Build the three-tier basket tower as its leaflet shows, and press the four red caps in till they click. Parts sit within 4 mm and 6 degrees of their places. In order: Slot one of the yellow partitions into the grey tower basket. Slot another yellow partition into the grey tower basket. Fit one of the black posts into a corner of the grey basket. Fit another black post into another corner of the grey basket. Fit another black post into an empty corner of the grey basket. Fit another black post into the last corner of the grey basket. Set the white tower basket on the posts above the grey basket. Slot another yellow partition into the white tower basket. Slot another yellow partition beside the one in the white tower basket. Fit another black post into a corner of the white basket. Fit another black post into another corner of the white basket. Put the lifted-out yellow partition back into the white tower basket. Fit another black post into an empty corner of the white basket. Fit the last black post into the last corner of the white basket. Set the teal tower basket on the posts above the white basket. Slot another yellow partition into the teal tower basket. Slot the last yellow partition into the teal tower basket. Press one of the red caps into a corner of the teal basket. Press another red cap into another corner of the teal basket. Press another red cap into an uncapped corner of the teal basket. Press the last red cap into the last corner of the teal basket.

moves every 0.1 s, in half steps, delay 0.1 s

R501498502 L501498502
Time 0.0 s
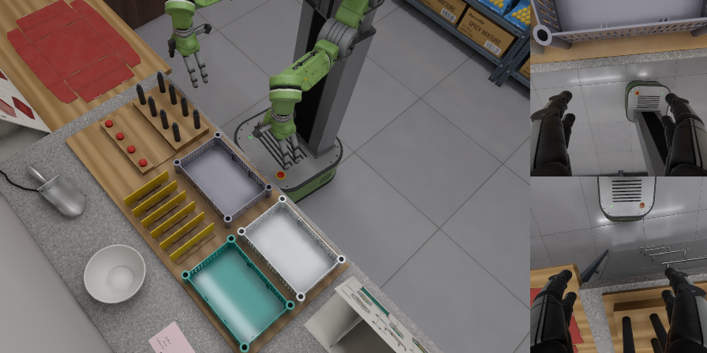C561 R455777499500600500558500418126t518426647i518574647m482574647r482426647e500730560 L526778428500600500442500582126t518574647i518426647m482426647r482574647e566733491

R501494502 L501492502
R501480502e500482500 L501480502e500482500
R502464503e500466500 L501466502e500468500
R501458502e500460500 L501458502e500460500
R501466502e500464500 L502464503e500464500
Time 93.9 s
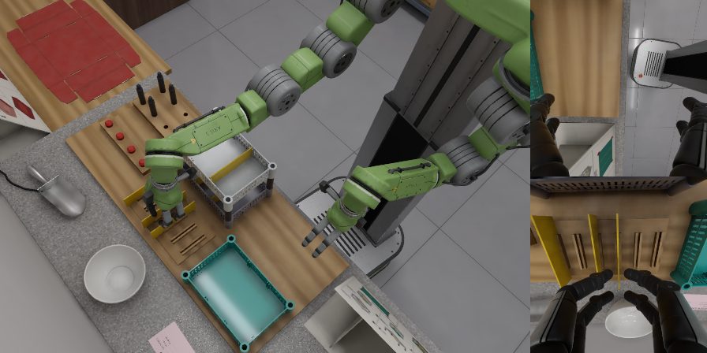C561 R450771365487599488567500426014t518485647i518515646m482515647r482485646e519709422 L561764358496600505574500567126t518591634i518408635m482409635r482592635e632723386

R502528501
R503510503
hold
hold
R502514501
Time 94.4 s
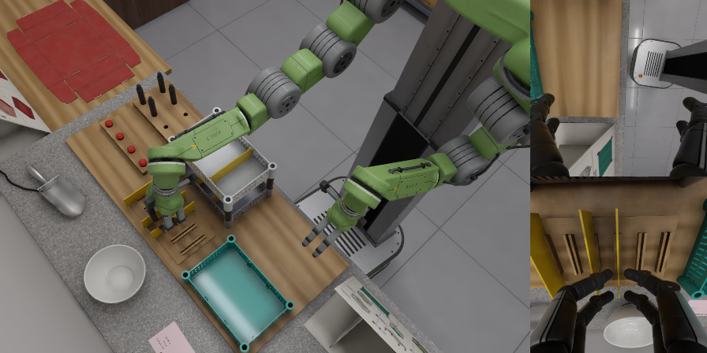C561 R451775365486598488567500426014t518485647i518515646m482515647r482485646e519710422 L561764358496600505574500567126t518591634i518408635m482409635r482592635e632723386

R501528503
R503532503
R501526503
R502514501
hold
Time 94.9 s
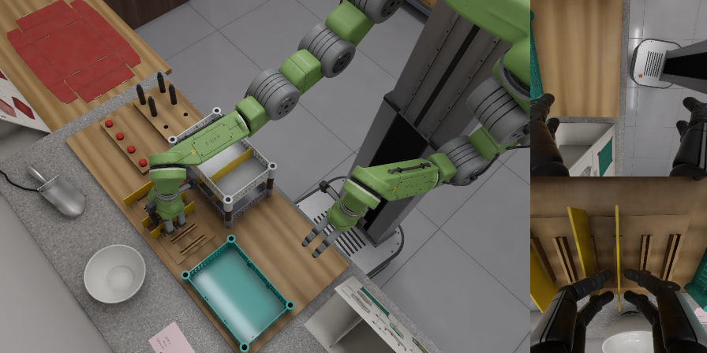C561 R450782365486598487567500426014t518485647i518515646m482515647r482485646e519712422 L561764358496600505574500567126t518591634i518408635m482409635r482592635e632723386

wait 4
R501496503
hold
hold
hold
Rt500505500i500496500m500495500r500504500
hold
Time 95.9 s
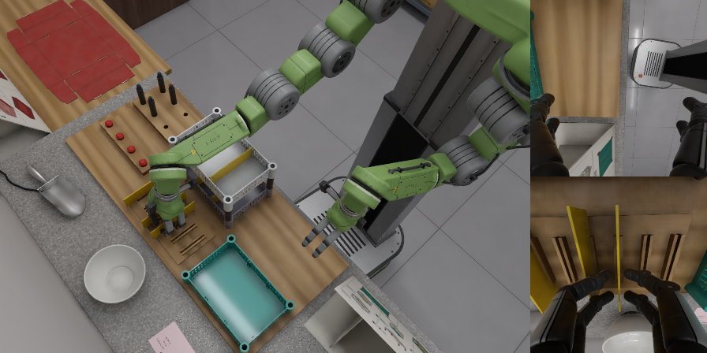C561 R450782365486598487567500426013t518486647i518515646m482514647r482485646e519712422 L561764358496600505574500567126t518591634i518408635m482409635r482592635e632723386

Rt500505500m500495500r500504500
Rt500505500i500496500m500495500r500505500
Rt500505500i500496500m500495500
Rt500505500m500495500r500505500
R504484501t500500499i500496500m500499499r500505500
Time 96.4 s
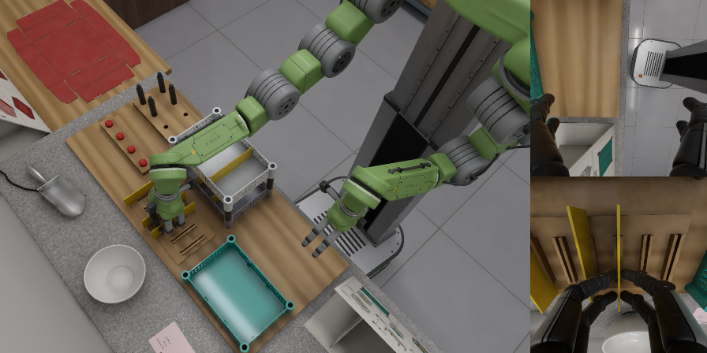C561 R450782365486598487567500426001t518493647i518510646m482508647r482491647e519712422 L561764358496600505574500567126t518591634i518408635m482409635r482592635e632723386

R504460501t500506497i500493497m500491496r500507497
R504432501t500518490i500477487m500474485r500523486
R503410503t500528483i500465476m500462474r500535475
R501396503t500530480i500462471m500459469r500538470
R501392503t500528481i500462472r500538472
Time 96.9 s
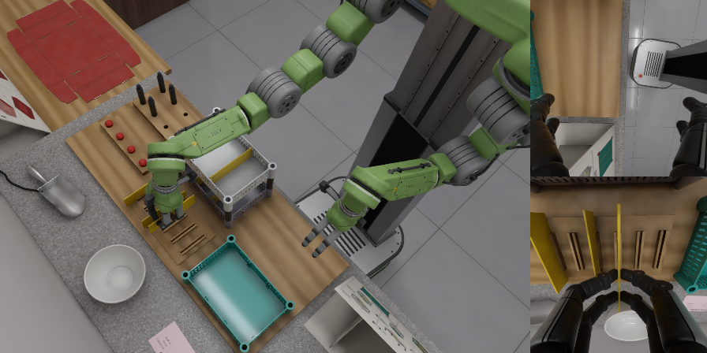C561 R451766365486598487567500426000t518495646i518508646m482506646r482494646e520708422 L561764358496600505574500567126t518591634i518408635m482409635r482592635e632723386

R503390503m500460470
R506392508r500537472
R517406526
R533430553
R547460574e536512545 Le498502499
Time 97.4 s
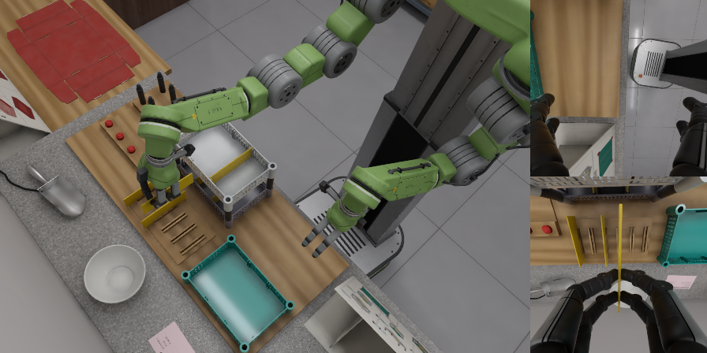C561 R454738371485598487567500426000t518495646i518508645m482506646r482494645e521701425 L561764357496600505574500567126t518591634i518408635m482409635r482592635e632723386

R556486587
R558502594
R558508592
R555510589
R554510587
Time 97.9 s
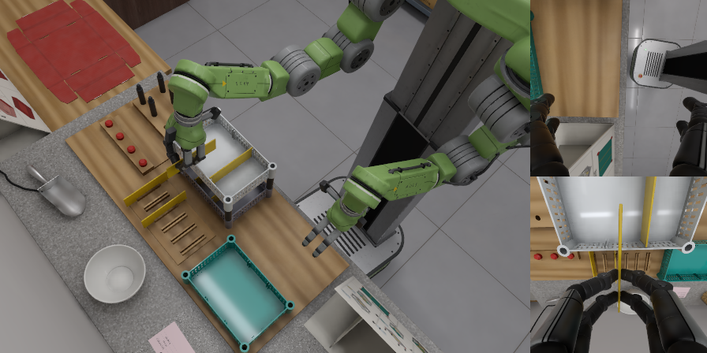C561 R469737395485598486567500426000t518495646i518508645m482506646r482494645e536710442 L561764358496600505574500567126t518591634i518408635m482409635r482592635e631723386

R546514572
R531522548
R517520526
R507510511
R501504503
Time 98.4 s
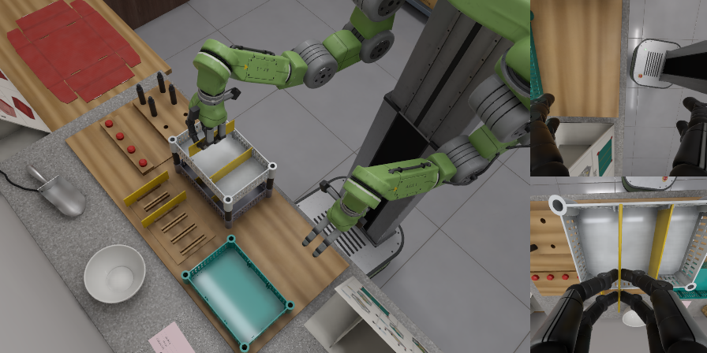C561 R476740406486598487567500426000t518495646i518508645m482506646r482494645e544714449 L561764358496600505574500567126t518591634i518408635m482409635r482592635e631723386

hold
hold
hold
R503498503501496498500
R503498503499492497500
